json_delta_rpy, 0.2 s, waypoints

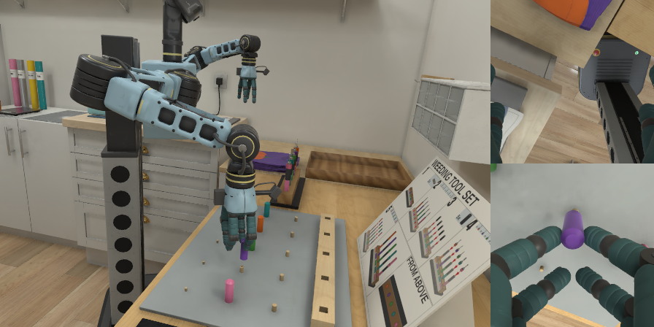R 181 -542 84, 0 0 -100, 8 -100 0, 13, tips 19 -14 131, 19 15 131, -19 10 129, -19 -9 129. L 363 267 299, 0 0 -100, 0 -100 0, 112, tips 19 66 131, 19 -66 131, -19 -66 131, -19 66 131. Base. Camera 39 -1192 466, 22 93 -29, 98 -21 6

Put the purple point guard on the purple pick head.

{"right": {"position": {"x": 36.0, "y": 33.0, "z": 20.5}, "grip": 0.00, "thumb": {"thumb_x": 0.0, "thumb_y": 3.1, "thumb_z": -1.1}, "index": {"index_x": 0.0, "index_y": -5.2, "index_z": -1.0}, "middle": {"middle_x": 0.0, "middle_y": 0.1, "middle_z": -0.1}, "ring": {"ring_x": 0.0, "ring_y": 0.6, "ring_z": -0.1}}, "left": {"position": {"x": 0.4, "y": 0.9, "z": -0.1}}}
